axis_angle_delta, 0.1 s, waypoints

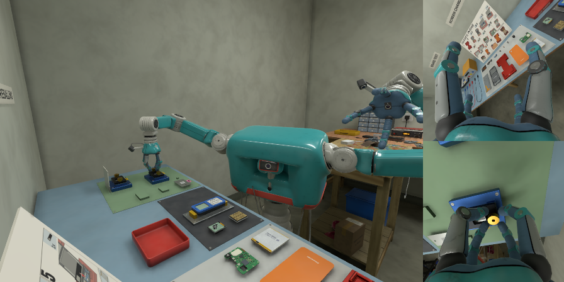R 380 -478 50, -1 0 -100, -97 -25 1, 28, tips 0 -21 123, 21 0 123, 0 21 123, -21 0 124. L 334 353 310, 89 -23 -38, -29 -95 -9, 126, tips 0 73 123, 73 0 123, 0 -73 123, -73 0 123. Base. Camera 985 318 370, -79 -58 -20, -59 81 -2

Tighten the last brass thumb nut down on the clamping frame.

right position: 0.0 0.0 0.0; rotation: 0.02 -0.01 1.00 0.6; gripper: 2.8; thumb: 0.0 0.0 0.0; index: 0.0 0.0 0.0; middle: 0.0 -0.1 0.0; ring: 0.0 0.0 0.0
left position: 0.0 0.0 0.0; rotation: -0.13 -0.35 0.93 0.3
base: -0.1 0.0 0.0
